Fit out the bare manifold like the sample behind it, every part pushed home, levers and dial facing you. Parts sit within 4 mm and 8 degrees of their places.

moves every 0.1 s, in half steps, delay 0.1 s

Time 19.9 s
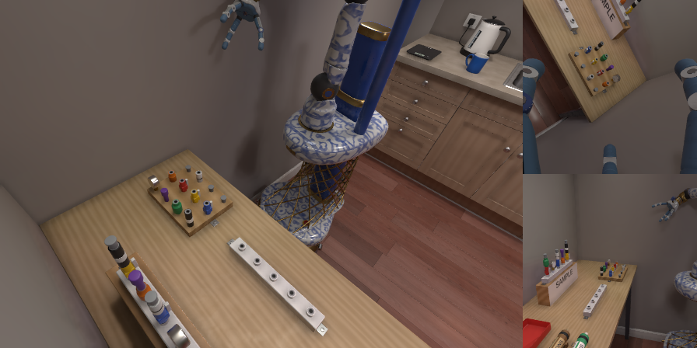C545 R484581483475559423403480516142t500418647i571541647m429541647e579547513

hold
B502504500
B508515500
B516529500
B523540500
B527547500
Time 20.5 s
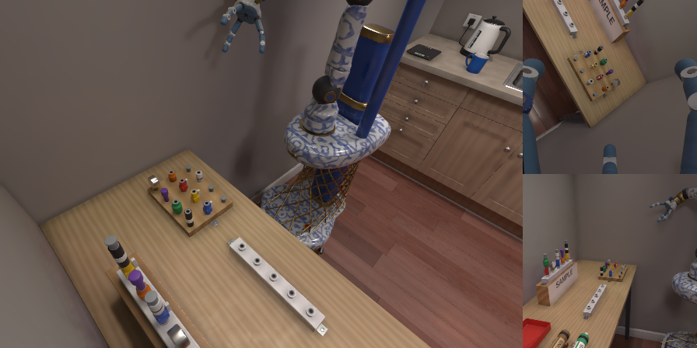C545 R486581471475559423403480516142t500418647i571541647m429541647e581547501

B528548500
B525544500
B520535500
B512522500
hold
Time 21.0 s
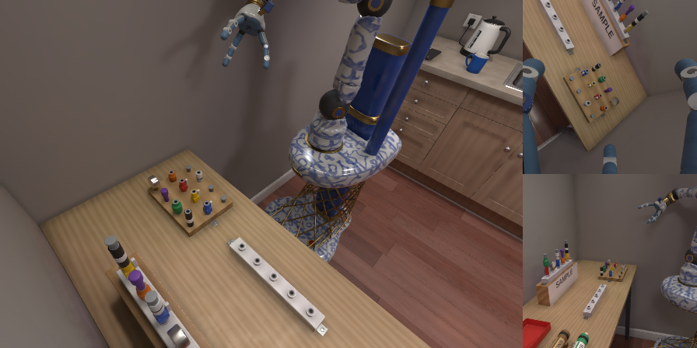C545 R489581447475559424403480516142t500418647i571541647m429541647e584547478

hold
hold
hold
hold
hold
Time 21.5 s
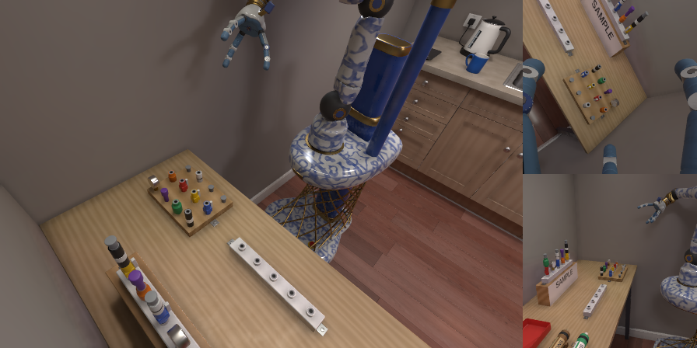C545 R488581448475559423403480516142t500418647i571541647m429541647e584547478

R492512494504494508500t500501500i499500500m501500500
R484526484510488517500t500507500i494497500m506497500
R476538479516484523500t500512500i490494500m510494500
R473544479519482525500t500511500i490494500m510494500
R473550476519480525500t500509499i491495499m509495499
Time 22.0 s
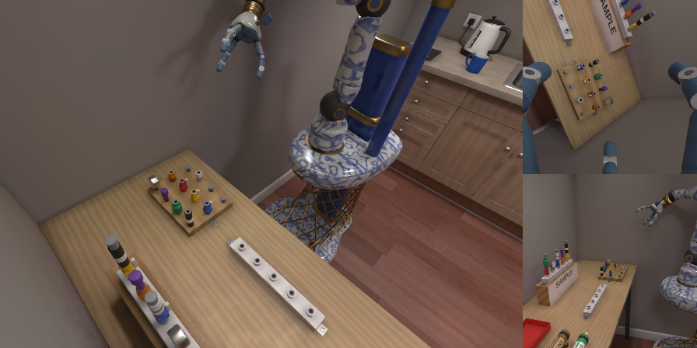C545 R484589444474563427406465503126t500429647i561536647m439536647e581546478

R473552476519480525500t500506500i491495500m509495500
R473550476519480525500t500505500i491494500m509494500
R473550476519480525500t500505500i490494500m510494500
R473550476519480525500t500507500i490494500m510494500
R473550476519478525500t500508500i490494500m510494500
